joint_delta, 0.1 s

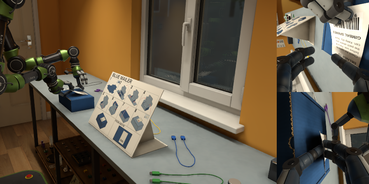R joints -35 -26 121 1 -67 16, 414 -16 111, 84 38 -40, 43 1 91, 0, tips 0 -5 144, 12 6 145, -12 6 145. L joints -14 7 100 15 -103 -72, 495 -22 135, 1 -82 -58, -1 58 -82, 33, tips 0 25 146, 12 -24 147, -12 -24 147. Torso joints 633. Base. Camera -101 -1456 533, 56 78 -28, 82 -57 2

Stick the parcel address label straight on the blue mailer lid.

R500500500500500500501t500527482i500476485m500476485 L496492464498544494499t500500500i500500500m500500500 B500500500
